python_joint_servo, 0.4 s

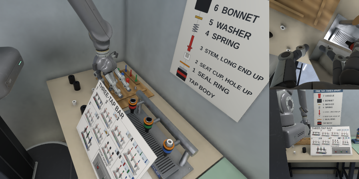R joints -4 33 8 120 -23 31 67, 519 76 172, 4 -4 -100, 64 -77 5, 34, tips 0 -29 176, 30 125 157, 0 27 178, -30 122 159. Torso joints 886. Camera 473 -584 703, 22 73 -65, 97 -24 6
arm.servo_j([-0.072, 0.568, 0.138, 2.094, -0.409, 0.545, 1.166])
arm.gripper.move(0.034)
arm.move_thumb(0.000, -0.029, 0.176)
arm.move_index(0.030, 0.125, 0.157)
arm.move_middle(0.000, 0.027, 0.178)
arm.move_ring(-0.030, 0.122, 0.159)
torso.move(0.886)

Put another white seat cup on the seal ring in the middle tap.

arm.servo_j([-0.301, 0.633, 0.103, 2.128, -0.410, 0.440, 1.426])
arm.move_ring(-0.030, 0.126, 0.156)
